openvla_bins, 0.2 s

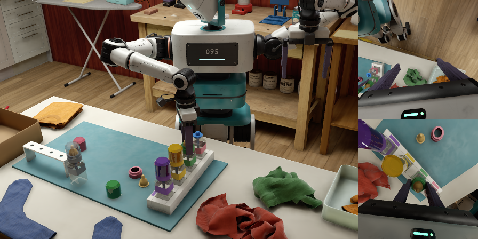R 29 96 1463, 5 88 48, -19 -46 87, 50. L 444 -160 1475, 5 88 48, 99 1 -13, 128. Base. Camera 916, -5 -88 -48

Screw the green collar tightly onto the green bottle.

128 128 128 128 128 128 126 128 128 128 128 128 128 255 128 128 128
